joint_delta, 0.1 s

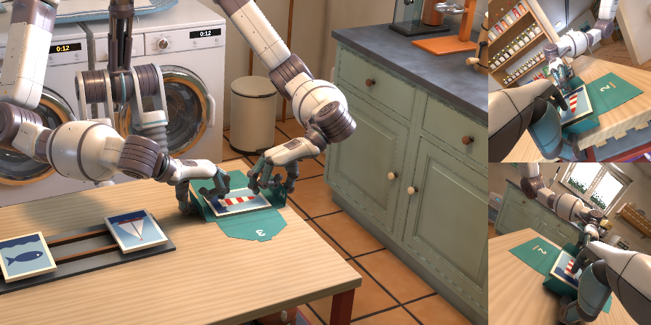R joints 46 23 -37 91 81 -71 -60, 629 37 18, 0 32 -95, -2 95 32, 35, tips 23 19 140, 23 96 141, 8 54 93. L joints 35 34 -17 92 88 -77 -68, 636 196 20, 4 -32 -95, -14 94 -32, 36, tips 23 -19 140, 23 -96 141, 8 -54 93. Torso joints 522. Base. Camera 2026 -499 937, -80 36 -47, 39 92 4

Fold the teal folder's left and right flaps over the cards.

R501497498502497502506499t500500500i500500500m500500500 L500498498505498502505499t500500500i500500500m500500501 B500500500
